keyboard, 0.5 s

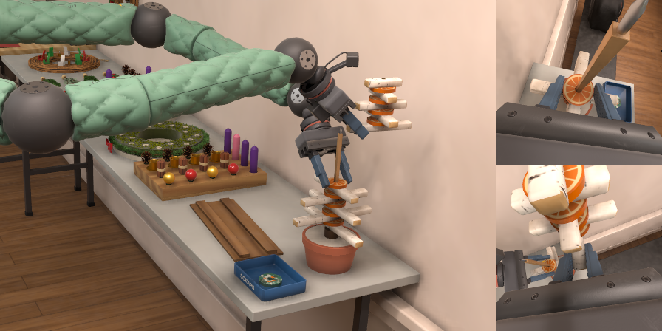R 246 514 1588, 68 70 21, 30 0 -95, 20. L 228 677 1722, 33 71 -62, -88 0 -47, 50. Camera 1628, 2 35 94, 100 -4 0

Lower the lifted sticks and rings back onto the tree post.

R> f1 w1 x20 L> a1 r1 w2 z11
